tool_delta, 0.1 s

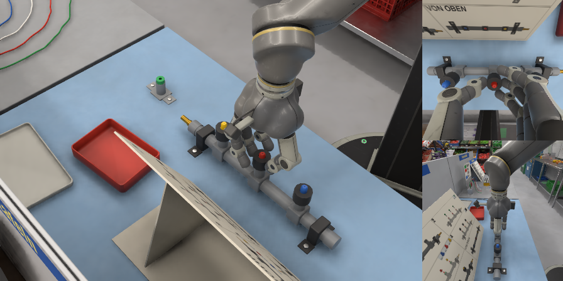R 115 762 621, 0 100 1, -65 0 76, 27, tips 0 -23 175, 30 16 176, 0 27 178, -30 17 176. Camera 865, 2 76 65, 100 -3 0

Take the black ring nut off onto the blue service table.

R499501500500501448485t500509497m500488497
